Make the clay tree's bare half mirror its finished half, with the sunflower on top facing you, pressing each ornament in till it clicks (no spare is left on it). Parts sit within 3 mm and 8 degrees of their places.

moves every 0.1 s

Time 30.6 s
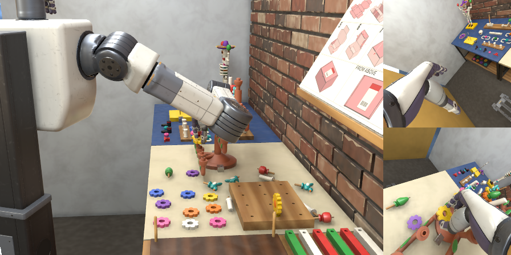C516 R507619630500600500456500590023t515521624i514573625m506545563r490543556l478542551e525575529 L359503674500600500473500404096t515512623i521394624m504394625r487393622l472396602e294502616

hold
hold
hold
hold
R500501499
R500503499500499499500
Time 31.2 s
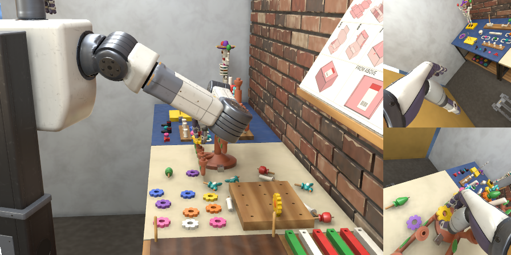C516 R507620630500600500456500590023t515521624i514573625m506545563r490543556l478542551e525575529 L359503673500600500473500404096t515512623i521394624m504394625r487393622l472396602e294502616

R500506499
R500508500
R500510500500499500500
R500511500
R500510500
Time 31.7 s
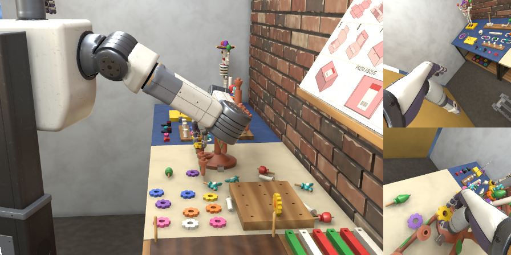C516 R508624630501600500455500589023t515521624i514573625m506545563r490543556l478542551e524576529 L359503674500600500473500404096t515512623i521394624m504394625r487393622l472396602e294502616

R500508500t500517496i503483496l500500499
hold
hold
hold
Rt501508499i501491499
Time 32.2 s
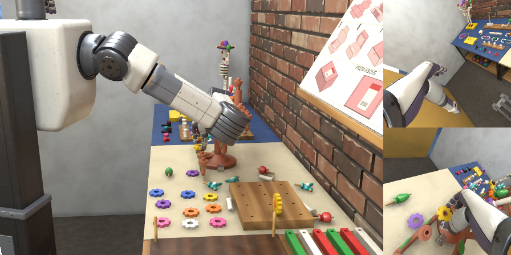C516 R508625630501600500455500589023t514521624i515573625m506545563r490543556l478542550e524577529 L359503673500600500473500404096t515512623i521394624m504394625r487393622l472396602e294502616

R501500500t501500500i499500500
R500496500t501498500i500502500
R500490500t500496500i500504500
R500478499500498501500t500496500i501504500
R501469496501495502500i500503500
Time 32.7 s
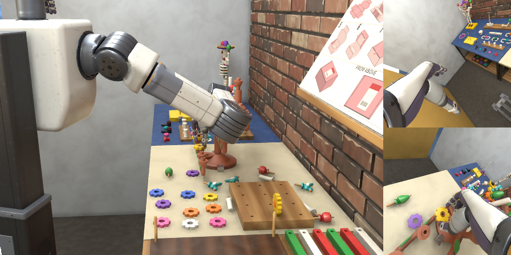C516 R508620630500600500453500588030t515517624i515578625m506545563r490543556l478542550e525575529 L359503674500600500473500404096t515512623i521394624m504394625r487393622l472396602e294502616

R500464489503489504500t500498500m500499505r500498504l501498502
R498466481504483506500t500498500m500499506l501498505
R494473469505477508500i500501500m500500506r500498507l500499504
R489481459506474509500m500500506l500499506
R484491449507473508500m500500505r500500502e504489463
